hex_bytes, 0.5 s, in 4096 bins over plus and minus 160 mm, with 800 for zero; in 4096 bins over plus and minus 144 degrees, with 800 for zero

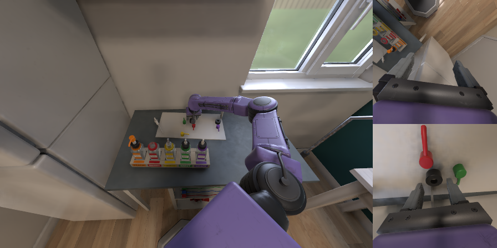R 42 610 650, -4 93 38, -99 0 -11, 55. L -399 119 26, 0 100 0, -79 0 -61, 94. Base. Head -38 46. Camera 653, 0 72 69, 100 0 0

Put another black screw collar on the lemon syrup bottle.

8327FC8677FE8017FA69C800800800800800800000800800800800800
